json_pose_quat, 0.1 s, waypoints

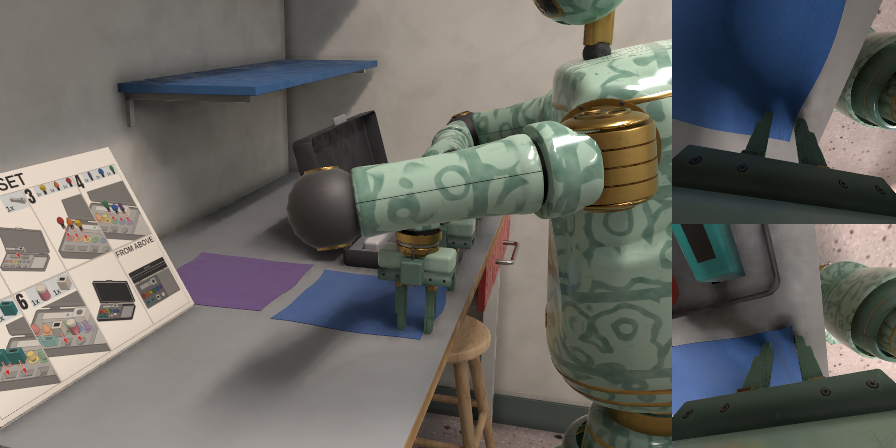R 350 -127 13, 0 0 -100, -100 0 0, 30. L 353 65 13, 1 1 -100, -100 0 -1, 31. Base. Camera 136 1093 469, 31 -91 -27, -95 -31 -1
{"right": {"position": [0.350, -0.127, 0.013], "rotation": [0.000, -0.708, 0.706, -0.003], "gripper": 0.030}, "left": {"position": [0.353, 0.065, 0.013], "rotation": [0.007, -0.706, 0.708, -0.001], "gripper": 0.031}, "base": [0.000, 0.000, 0.000]}

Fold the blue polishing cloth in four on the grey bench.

{"right": {"position": [0.352, -0.128, 0.012], "rotation": [-0.003, -0.708, 0.706, -0.002], "gripper": 0.026}, "left": {"position": [0.356, 0.065, 0.012], "rotation": [0.003, -0.707, 0.708, 0.002], "gripper": 0.025}, "base": [0.000, -0.001, 0.000]}
